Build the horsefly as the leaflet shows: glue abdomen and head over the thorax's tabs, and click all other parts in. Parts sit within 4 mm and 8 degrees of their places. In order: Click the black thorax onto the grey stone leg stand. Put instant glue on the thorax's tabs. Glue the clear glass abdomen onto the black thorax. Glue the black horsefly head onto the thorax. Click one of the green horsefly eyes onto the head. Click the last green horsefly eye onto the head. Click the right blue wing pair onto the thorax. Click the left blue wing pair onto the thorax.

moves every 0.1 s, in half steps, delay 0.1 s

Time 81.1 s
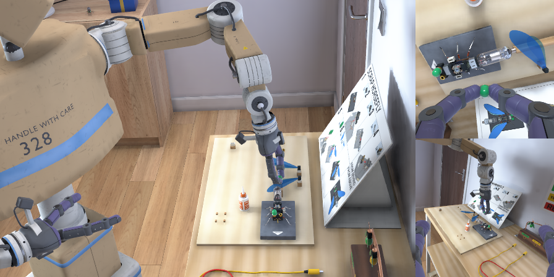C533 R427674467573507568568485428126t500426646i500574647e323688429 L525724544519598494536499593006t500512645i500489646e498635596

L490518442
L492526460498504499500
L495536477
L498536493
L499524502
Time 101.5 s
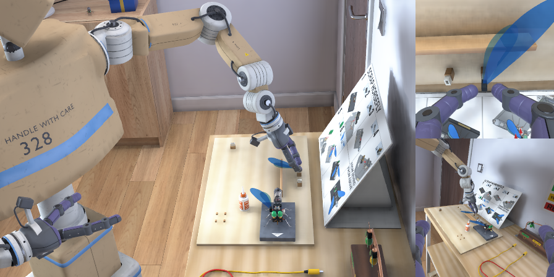C533 R427674468573507568568485428126t500426646i500574647e324688429 L542744586543590495511501599013t500515646i500485647e489647629

Lt500495500i500505500
Lt500495500i500505500
Lt500498500i500505500
Lt500498499i500505498
Lt500494497i500510495
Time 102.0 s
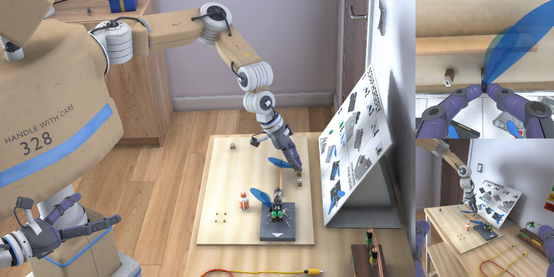C533 R427674468573507568568485428126t500426646i500574647e324688429 L542744586543590495511501599004t500510647i500490647e489647628

Lt500491495i500514493
L498492499i500513494
L496474499t500490496i500513494
L495452496
L489440482502506501500e503474499
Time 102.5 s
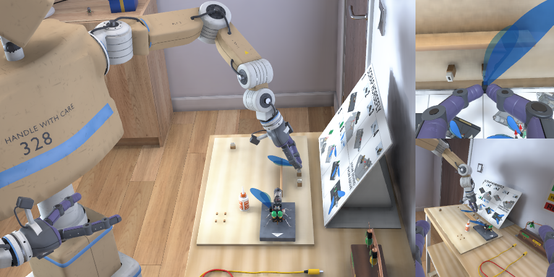C533 R427674468573507568568485428126t500426646i500574647e324688429 L542741586543590495511501599002t500510646i500491646e489647629

L485440461503516503500
L483452444507542511500
L480466434510568514500
L474476426508582513500
L471478415503586511500
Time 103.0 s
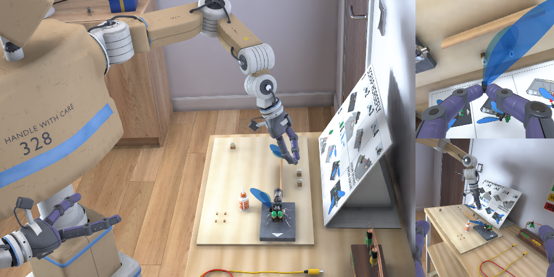C533 R427674467573507568568485428126t500426646i500574647e324688429 L538729573533593485546498589002t500509646i500491646e490641627

L469478408499588508500
L469480408496586505500e522486446
L469484410493586502500
L472486413488586498500
L475494430484580497500
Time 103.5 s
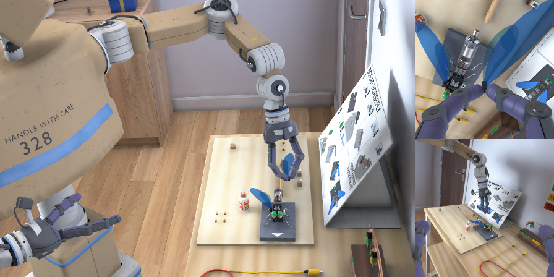C533 R427674467573507568568485428126t500426646i500574647e323688429 L530725548508594466596503529002t500509646i500491646e495638615

L480502445483568494500
L483512455489544496500
L487522464494518498500
L489534477
L495536490
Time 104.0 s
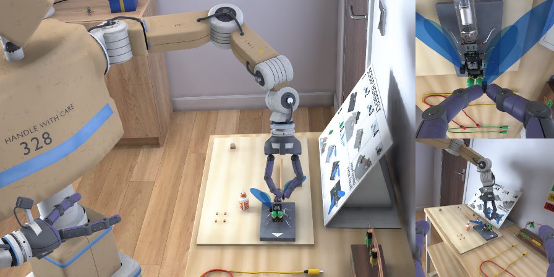C533 R427674467573507568568485428126t500426646i500574647e323688429 L526729534493590457599501487002t500509646i500491646e498640605

L498522499
hold
hold
hold
hold
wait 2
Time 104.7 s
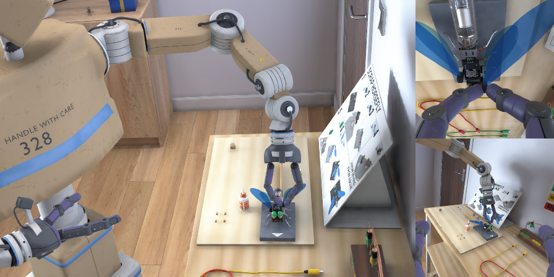C533 R426674468573507568568485428126t500426646i500574647e323688429 L526733534494590456599501487002t500509646i500491646e498644603

hold
L499500502
L499504504
L497508503502500501500
L497508503
L497508501
L498508499
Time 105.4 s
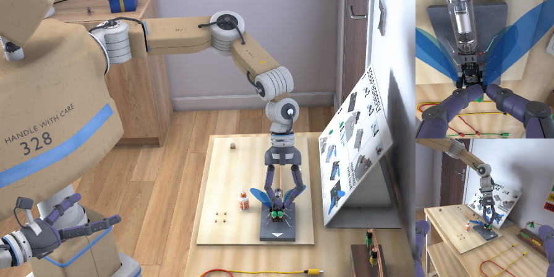C533 R427674467573507568568485428126t500426646i500574647e323688429 L526735534494590457599501487002t500509646i500491646e498644602

L497508501
L497504501
L497496501
hold
hold
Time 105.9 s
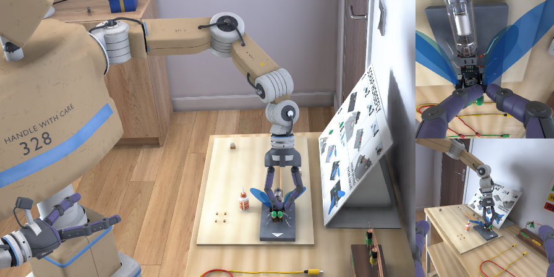C533 R426674467573507568568485428126t500426646i500574647e323688429 L526736534494590457599501487002t500509646i500491646e498645602

hold
hold
hold
L501502503504502514500t500489495i500517492
L504504501505502529500t500482491i500526486
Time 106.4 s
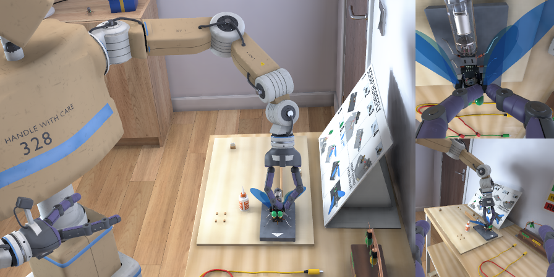C533 R426674468573507568568485428126t500426646i500574647e323688429 L526736534492590458599502487002t500509646i500491646e498645602

L503504499505500535500t500479489i500529483
L502504501506500532500t500484492i500523488
L500500500504500520500t500495498i500508497
Lt500502500i500499500
Lt500504500i500497499
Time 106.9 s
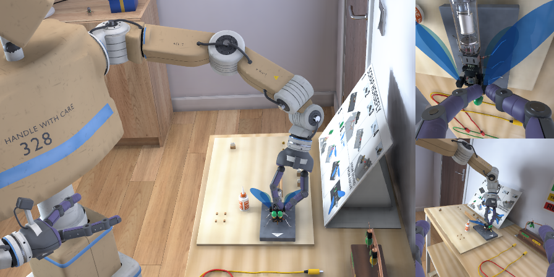C533 R427674467573507568568485428126t500426646i500574647e323688429 L527737534470587461595527487002t500508645i500490647e497649582

Lt500505500i500497499
Li500497500
L495498503499500497500
L492494504498500487500i500497501
L491486503496500473500
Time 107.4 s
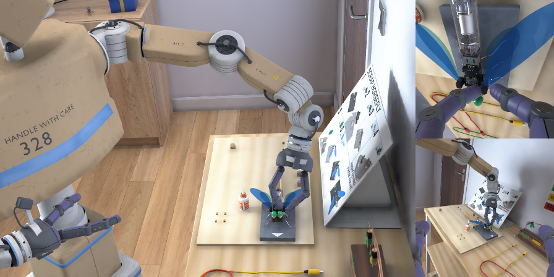C533 R426674467573507568568485428126t500426646i500574647e323688429 L526737534471587460596525487009t500514646i500488645e497649582

L491482501495500465500i500496501
L492480499495500465500t500496500i500502501
L494484498496500480500
L496490499t500496500i500505500
Lt500496501i500505500
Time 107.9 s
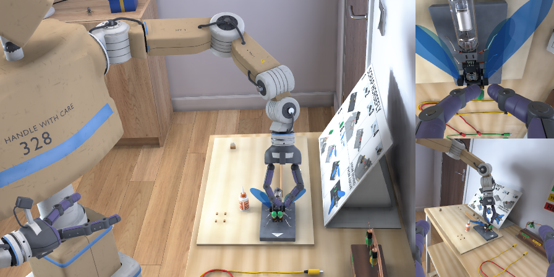C533 R426674468573507568568485428126t500426646i500574647e323688429 L526734534493590458599501487006t500511646i500488647e498645602

Lt500496501i500505500
L497498501t500495500i500505500
Lt500496498i500505498
L497498501t500490495i500515493
Lt500495498i500508497
L497498501t500496499i500506498
L497504501
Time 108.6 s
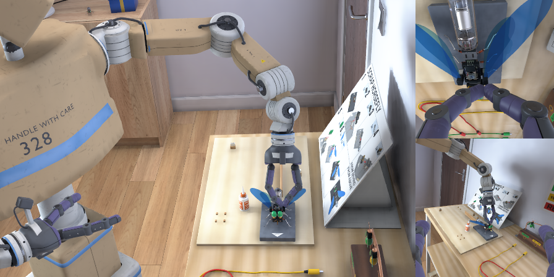C533 R426674468573507568568485428126t500426646i500574647e323688429 L526734534493590458599501486000t500506646i500494647e498645602

L499508504499500497500t500497498
L499510504i500505497
L497512503t500495497i500509496
L497512503t500494498
Li500510496
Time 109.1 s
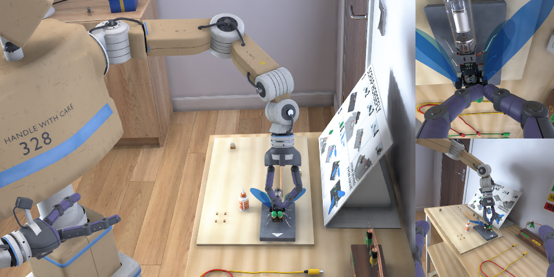C533 R426674467573507568568485428126t500426646i500574647e323688429 L526735534494590457599500486000t500506645i500493646e498646602

L496512505
hold
L496512505
hold
hold
L496514505
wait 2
L496494505t500498499i500507497
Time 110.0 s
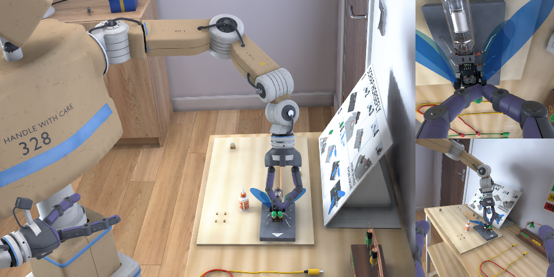C533 R426674467573507568568485428126t500426646i500574647e324688429 L526736534494590456599500486000t500505645i500493647e498647602

L496472507t500510501i500495499
L498442512t500521501i500482500
L501422523t500522500i500477500
L502418545t500516500
L507422561t500508500i500490500
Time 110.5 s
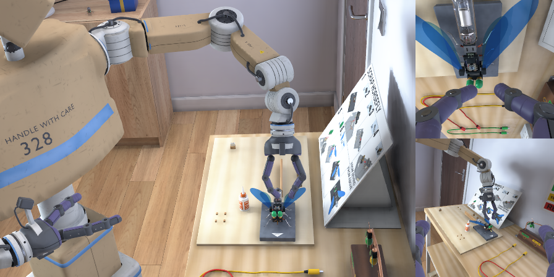C533 R427674467573507568568485428126t500426646i500574647e323688429 L526726536494590457599500487027t500523646i500479646e497642607

L510428571
L510430573
L507442561
L506456546
L502474526
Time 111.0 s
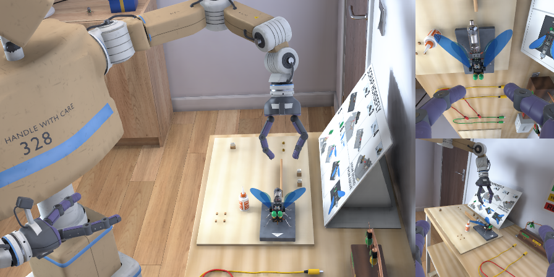C533 R426674468573507568568485428126t500426646i500574647e323688429 L529708553494590457599500487045t500531646i500470646e493634620

hold
hold
hold
hold
hold
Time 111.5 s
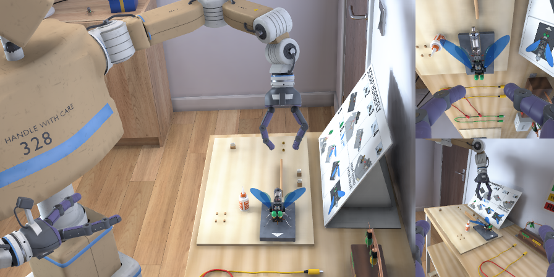C533 R427674468573507568568485428126t500426646i500574647e324688429 L529705556494590457599500486045t500531646i500470646e492632622

hold
hold
hold
hold
hold
